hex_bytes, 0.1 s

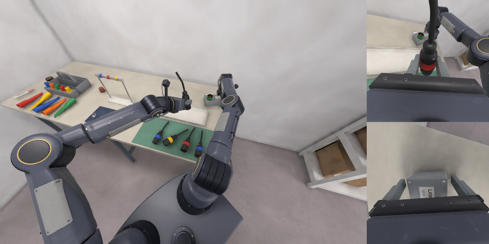R 316 696 770, 13 98 17, 8 16 -98, 110. L 14 437 472, 60 47 65, 80 -28 -54, 36. Camera 1530, 0 79 61, 100 0 0

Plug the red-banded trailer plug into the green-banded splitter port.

7FB7FD80A8008008000008008008007FC80880EC23
